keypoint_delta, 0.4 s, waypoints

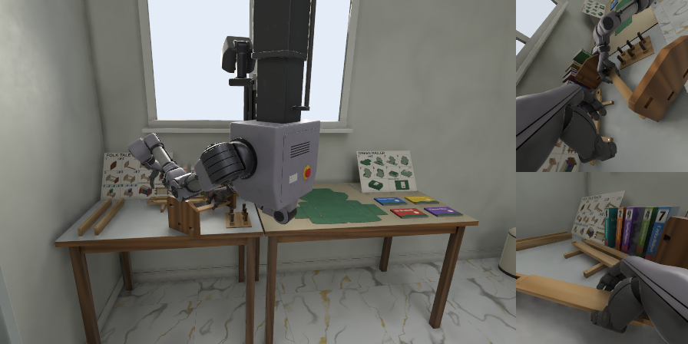R -247 612 1411, -48 81 -34, -63 -5 78, 34, tips 12 22 124, 23 71 125, 5 71 125, -12 43 56, -28 40 51. L -471 447 1266, -22 96 15, -73 -6 -68, 49, tips 15 -15 124, 23 -79 126, 5 -79 125, -14 -80 122, -35 -80 110. Base. Camera 1438, 1 28 96, 100 -2 0

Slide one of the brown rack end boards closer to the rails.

R492496503487500515508501494t505531490i499484496m500486495r500500500l500499501 L500500500496499497502500503t500500500i500500500m500501500r500500500l500500499 B500500500
